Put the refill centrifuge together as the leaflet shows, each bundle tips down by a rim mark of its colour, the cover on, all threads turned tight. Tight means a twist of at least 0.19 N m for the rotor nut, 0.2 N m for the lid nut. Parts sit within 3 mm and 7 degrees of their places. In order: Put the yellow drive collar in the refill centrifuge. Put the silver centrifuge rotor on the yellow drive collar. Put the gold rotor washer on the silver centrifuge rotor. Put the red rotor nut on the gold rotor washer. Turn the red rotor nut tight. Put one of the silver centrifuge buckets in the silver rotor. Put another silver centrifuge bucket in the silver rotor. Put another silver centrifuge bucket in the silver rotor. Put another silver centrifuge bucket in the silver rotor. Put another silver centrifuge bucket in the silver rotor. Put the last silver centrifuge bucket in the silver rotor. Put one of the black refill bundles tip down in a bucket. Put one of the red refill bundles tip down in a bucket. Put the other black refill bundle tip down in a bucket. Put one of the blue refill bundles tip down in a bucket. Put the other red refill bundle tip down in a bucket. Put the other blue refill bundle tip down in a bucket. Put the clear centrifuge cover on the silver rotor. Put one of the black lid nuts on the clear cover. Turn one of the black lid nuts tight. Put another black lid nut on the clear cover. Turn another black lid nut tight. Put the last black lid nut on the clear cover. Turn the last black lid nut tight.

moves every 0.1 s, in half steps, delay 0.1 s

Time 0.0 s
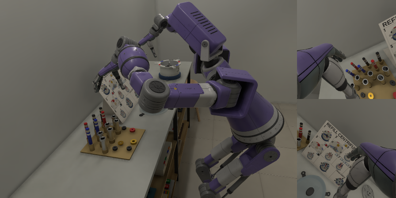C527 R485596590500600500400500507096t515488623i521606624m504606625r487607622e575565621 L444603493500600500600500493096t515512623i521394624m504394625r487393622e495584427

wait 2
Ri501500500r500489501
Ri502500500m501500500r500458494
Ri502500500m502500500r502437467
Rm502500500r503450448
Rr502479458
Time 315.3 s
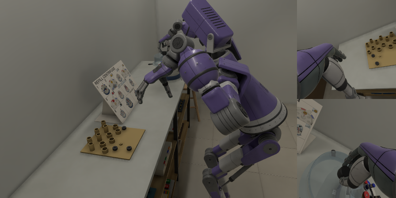C527 R518614677500600499409500542026t515525624i523567625m506566625r490543556e609589652 L496597450500600500599500512096t515512623i521394624m504394625r487393622e554597406

R527494599502524499500
R528500601502524499500
R525498601503522500500
R526510598503522500500
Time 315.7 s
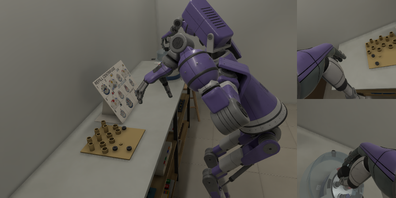C527 R525613699500600499418501557026t515525624i523567625m506566625r490543556e606587652 L496597450500600500599500512096t515512623i521394624m504394625r487393622e554597406

R522524588503520500500
R516536567502516499500
R507542533
R502534512503502500500
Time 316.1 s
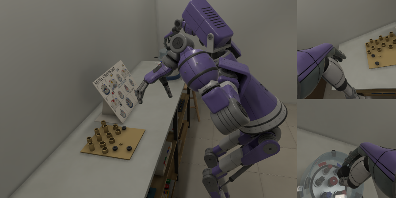C527 R530618718500600499427501568026t515525624i523567625m506566625r490543556e600584652 L496597450500600500599500512096t515512623i521394624m504394625r487393622e554597406

R500516503
hold
hold
hold
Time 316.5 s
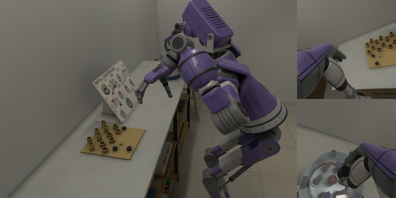C527 R530623719500600500428500569026t515525624i523567625m506566625r490543556e600586652 L496597450500600500599500512096t515512623i521394624m504394625r487393622e554597406

hold
hold
R500502500501498502500
R498506501500496503500
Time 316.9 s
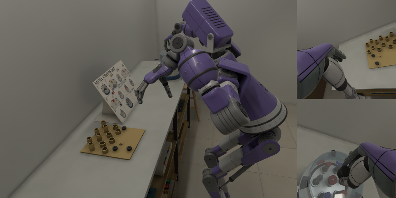C527 R530623719500600500428500569026t515525624i523567625m506566625r490543556e600586652 L496597450500600500599500512096t515512623i521394624m504394625r487393622e554597406

R500508500
R499508498
R499508498
R500510500
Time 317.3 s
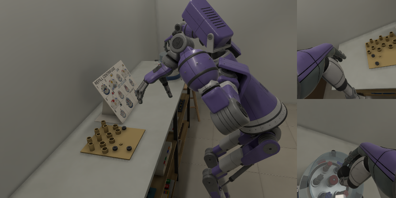C527 R530625719499600500426499568026t515525624i523567625m506566625r490543556e601587652 L496597450500600500599500512096t515512623i521394624m504394625r487393622e554597406

R502510499t501522493
R502510499
R500508500
R500508500
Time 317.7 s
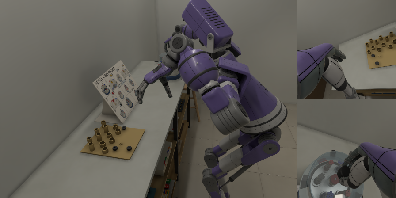C527 R530627719499600500426499568026t514525624i523567625m506566625r490543556e601588652 L496597450500600500599500512096t515512623i521394624m504394625r487393622e554597406

R500508500
R500508500
R500508500
R500506497
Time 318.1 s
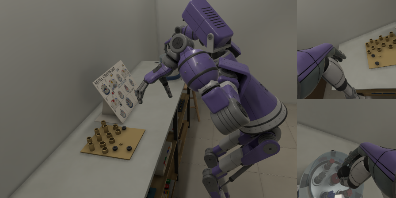C527 R530630720499600500426499568026t514525624i523567625m506566625r490543556e601589652 L496597450500600500599500512096t515512623i521394624m504394625r487393622e554597406

R502504499
hold
hold
R500498500500500500500
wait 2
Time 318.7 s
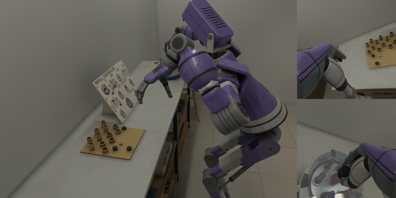C527 R530630719498600500426499568026t514525624i523567625m506566625r490543556e602589652 L496597450500600500599500512096t515512623i521394624m504394625r487393622e554597406

hold
R500502500t501519495i499489497m500492497
Rt500508499i500495499m500497499
Rt500499500i500501500m500501500
Rm500501500
Rt500499500i500502500m500502500
Rt500498500i500502500m500502500
R500500500t500496500i500505500m500505500
Rt501495500i500505500m500506500r500498505
Rt501498500r500499505
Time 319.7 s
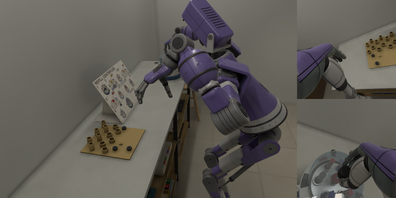C527 R530631719498600500426499568033t514521624i524570626m506570625r490543556e602589652 L496597450500600500599500512096t515512623i521394624m504394625r487393622e554597406

Rr500499505
R500498500m501501500r500499505
R499476498
R498452494500498500500r500500503
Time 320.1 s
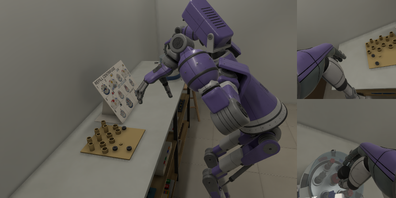C527 R530630719498600500426499568040t515519624i524574626m506574625r490541563e602589652 L496597450500600500599500512096t515512623i521394624m504394625r487393622e554597406

R489454465502492499500
R483474431502486499500r500500501
R479502414502484499500
R477522405502482499500
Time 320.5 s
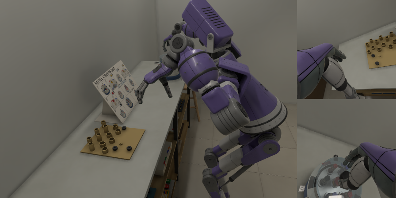C527 R527622712499600501423499563040t515519624i524574626m507575625r490540566e605588652 L496597450500600500599500512096t515512623i521394624m504394625r487393622e554597406

R476532404502482499500
R476532404502482499500
R474534402502480499500
R476534404500480500500
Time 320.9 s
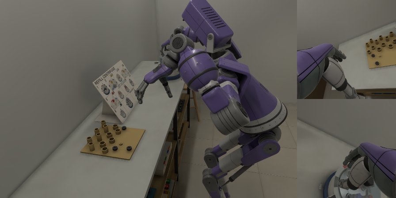C527 R523627693499600503416498554040t515519624i524574626m507575625r490540566e612595652 L496597450500600500599500512096t515512623i521394624m504394625r487393622e554597406

R474534402500480500500
R474532405502482499500
R474534402502482499500
R476532404500480500500
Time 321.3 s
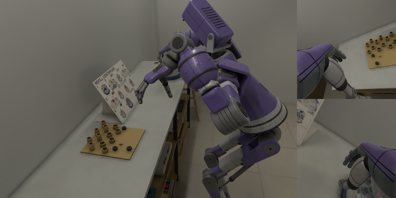C527 R516635669500600505408498539040t515519624i524574626m507575625r490540566e613598652 L496597450500600500599500512096t515512623i521394624m504394625r487393622e554597406

R476532404500480500500
R476532404502482499500
R474532405502482499500e465478505
R475532407502480499500e454476501
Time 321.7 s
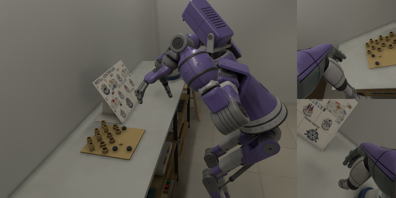C527 R511642648500600507403498526040t515519624i524574626m507575625r490540566e609594652 L496597450500600500599500512096t515512623i521394624m504394625r487393622e554597406

R476534404500480500500
R476532404500482500500
R476532404502482499500
R474532402503480500500
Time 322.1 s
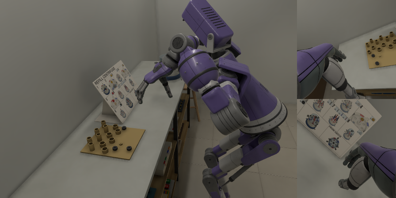C527 R505649627499600508401498512040t515519624i524574626m507575625r490540566e597587652 L496597450500600500599500512096t515512623i521394624m504394625r487393622e554597406

R476532404503480500500
R476532404500482500500
R474532405500482500500e410496473
R476532404502480499500e408504467
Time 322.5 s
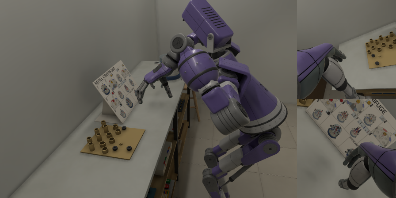C527 R500656606499599510400499498040t515519624i524574626m507575625r490540566e578581648 L496597450500600500599500512096t515512623i521394624m504394625r487393622e554597406

R475530407503482500500
R478528412503484500500
R482524427500486500500
R486518445500488500500e456516474
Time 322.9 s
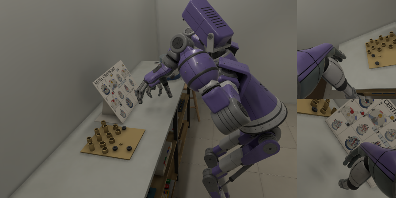C527 R495663586498599512401500484040t515519624i524574626m507575625r490540566e559581640 L496597450500600500599500512096t515512623i521394624m504394625r487393622e554596406

R492510471e478518489
R497504490
R500500500498498501500
hold
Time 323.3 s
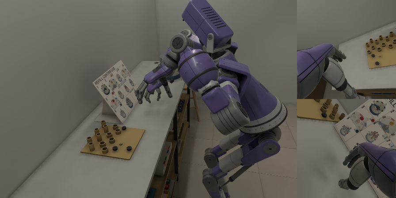C527 R492666578498599512402500479040t515519624i524574626m507575625r490540566e552584636 L496597450500600500599500512096t515512623i521394624m504394625r487393622e554597406

R501500502500500500500
R500500500
hold
B501502505
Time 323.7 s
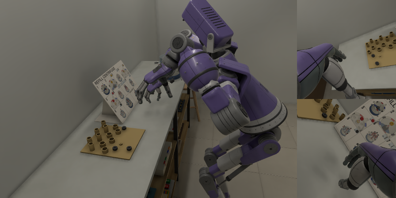C527 R493666578497599512402500478040t515519624i524574626m507575625r490540566e553584636 L496597450500600500599500512096t515512623i521394624m504394625r487393622e554597406

B504506516
B507511530
B511517543
B513521553
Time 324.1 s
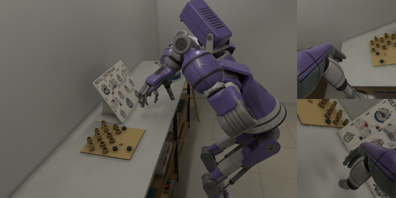C527 R486666568496599511404500472040t515519624i524574626m507575625r490540566e545584632 L498597441500600500598500518096t515512623i521394624m504394625r487393622e558597402

B515524563
B515526568
B516529573
B517529573
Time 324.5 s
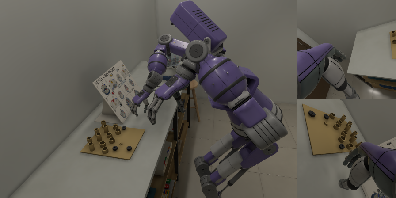C527 R471666535495599510411500454040t515519624i524574626m507575625r490540566e518584611 L507597413500600500593500537096t515512623i521394624m504394625r487393622e572597387

B517528572
B516526568
B514523561
B512520552
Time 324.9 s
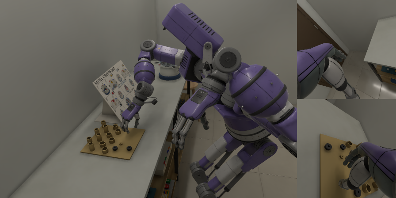C527 R461666496492599509423500436040t515519624i524574626m507575625r490540566e490584579 L523597384500600500583500556096t515512623i521394624m504394625r487393622e593597373

B510517543
B507511529
B504506517
hold
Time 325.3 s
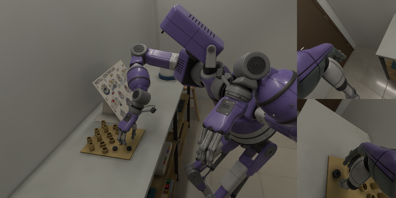C527 R460666474491599509431500428040t515519624i524574626m507575625r490540566e478584558 L534597371500600500576500565096t515512623i521394624m504394625r487393622e607597367

hold
hold
hold
hold
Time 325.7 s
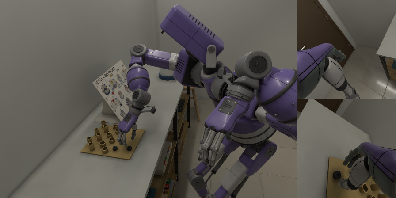C527 R460666475491599508431500427040t515519624i524574626m507575625r490540566e477584556 L535597371500600500576500565096t515512623i521394624m504394625r487393622e608597367

R497506497t500504500i500496500m500495500
R498510494500498500500
Ri500498500m500499500
R499502498t501510498i499495499m500497499r500500498
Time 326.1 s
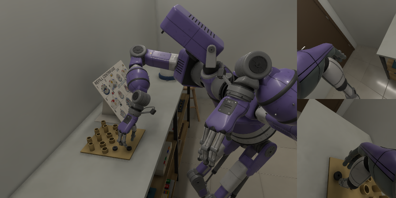C527 R460667474491599508432500427033t515523624i524571626m507571625r490540566e477585555 L535597371500600500576500565096t515512623i521394624m504394625r487393622e607597367

Rt500501500i500498500m500499500r499500500
Rt501505499i500496499m500496499r500500499
Rt500496501i501502500m500500501r500500501
Ri500502500
hold
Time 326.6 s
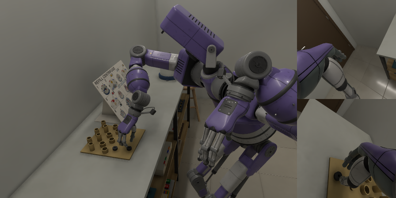C527 R459667473491599508432500427025t515527624i524567625m507568625r490540565e476585555 L535597371500600500576500565096t515512623i521394624m504394625r487393622e607597367

R500500503
hold
hold
hold
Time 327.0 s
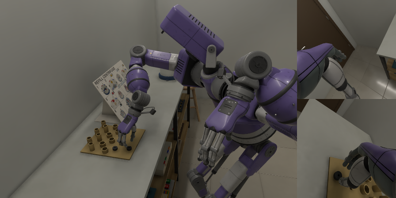C527 R459667474491599508432500427030t515524624i523570625m507569626r490540566e477585556 L535597371500600500576500565096t515512623i521394624m504394625r487393622e608597367

R502518499
R502536499
R500542500
R500536500
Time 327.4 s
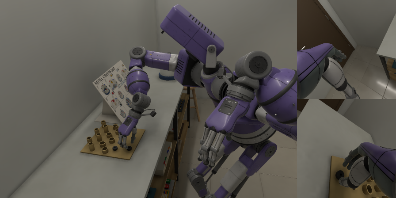C527 R460671474491599508432500427030t515524624i523570625m507569626r490540566e476587555 L535597371500600500576500565096t515512623i521394624m504394625r487393622e608597367

R501522502
hold
R500500500
hold
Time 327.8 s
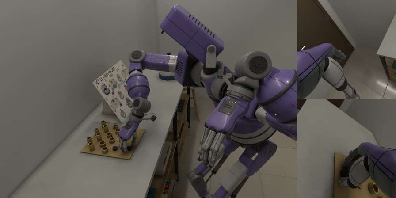C527 R460676474491599508432500427030t515524624i523570625m507569626r490540566e475591554 L535597371500600500576500565096t515512623i521394624m504394625r487393622e608597367

Rt500503500i500498500m500497500
Rt500505500i500496500m500494500
Rt500505500i500496500
Rt500504500i500496500m500494500
Rt500499500i500496500m500499499
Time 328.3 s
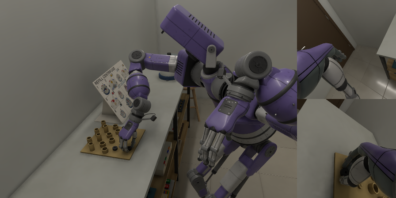C527 R460676474491599508432500427022t515528624i523566625m507565626r490540566e475591554 L535597371500600500576500565096t515512623i521394624m504394625r487393622e608597367

Ri500496500
Ri500495500
Rt500502500i501500500
Rt500509498i500498499m500497499r500500499
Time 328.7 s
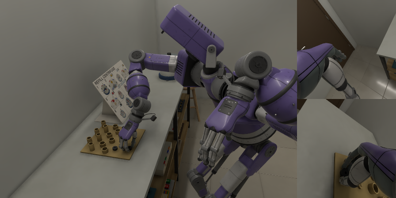C527 R460676474491599508432500427022t515526625i524562626m507564625r490540566e475591554 L535597371500600500576500565096t515512623i521394624m504394625r487393622e608597367

Rt501512497i499497499m499495499r500500497
Rt501508498i499497499m499496499
Rt501508498i499496499m500495499r500500497
Rt501510498i499494498m500494498r500500497
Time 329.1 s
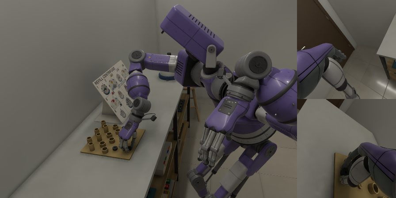C527 R460676474491599508432500427019t515529624i524563625m506564625r490540563e475591554 L535597371500600500576500565096t515512623i521394624m504394625r487393622e608597367

Rt501511497
Rt501512497i499493498m500494498r500500497
R500498500i499494498
R500484500r500501497
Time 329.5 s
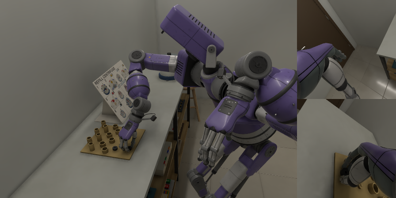C527 R460676474491599508432500427018t515529624i524562625m506563625r490540559e475591554 L535597371500600500576500565096t515512623i521394624m504394625r487393622e608597367

R500470500
R500468500
R500474500t501513496i499494498m499493497r500501499
R500484500
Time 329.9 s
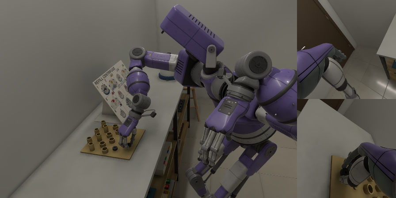C527 R460670474491599508432500427018t515529624i524562625m506563625r490541557e476587555 L535597371500600500576500565096t515512623i521394624m504394625r487393622e608597367

Rt501514496i499493498r500501499
Rr500501499
hold
Rt502515496m500493497 B499499499
Ri498492498 B498495492
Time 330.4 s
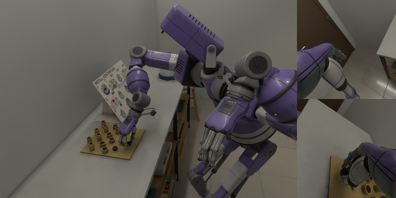C527 R460669474491599508432500427018t515529624i524562625m506563625r490543556e476586555 L535597371500600500576500565096t515512623i521394624m504394625r487393622e608597367

Rm500492497 B494489480
Rt501516496 B490481467
B486475456
Rt501517495 B484471448
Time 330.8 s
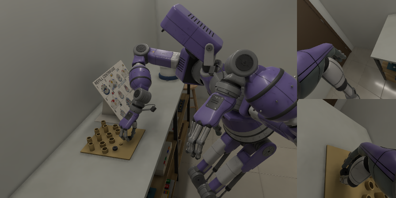C527 R460669489492599509427500432018t515529624i523562625m506562625r490543556e481586566 L527597381500600500580500560096t515512623i521394624m504394625r487393622e602597371

Ri499491497 B483470446
B484471449
B486475455
B490481465
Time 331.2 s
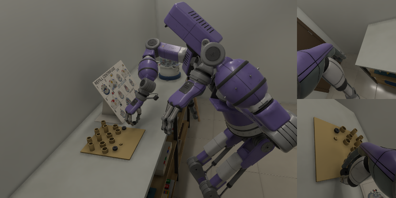C527 R465669524493599510417500444018t515529624i524562625m506563625r490543556e497586596 L514597406500600500589500546096t515512623i521394624m504394625r487393622e585597383

R500500497502500499500 B494488478
hold
hold
R501500502 B500500500
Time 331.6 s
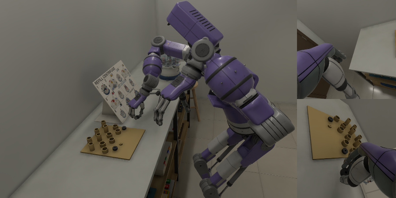C527 R468669535494599510414500449018t515529624i524562625m506563625r490543556e507586608 L510597415500600500591500541096t515512623i521394624m504394625r487393622e578597390

R513494528
R525486559
R533482579500502500500
R539482589
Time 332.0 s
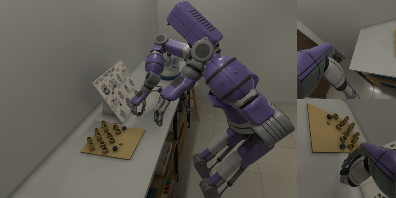C527 R471667544494599510414500449018t515529624i524562625m506563625r490543556e511585614 L510597415500600500591500541096t515512623i521394624m504394625r487393622e578597390

R543480594500502500500
R544478595500502500500
R542480595502502499500
R542480595502502499500
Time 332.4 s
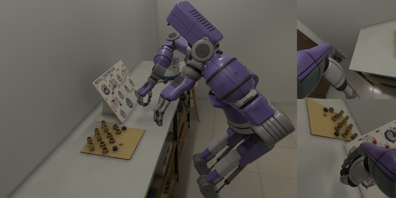C527 R479663562494599510413500451018t515529624i524562625m506563625r490543556e533585632 L510597415500600500591500541096t515512623i521394624m504394625r487393622e579597390

R542480592502502499500
R542480592502502499500e649620528
R542480595e638622501
R542482595502502499500e617598482
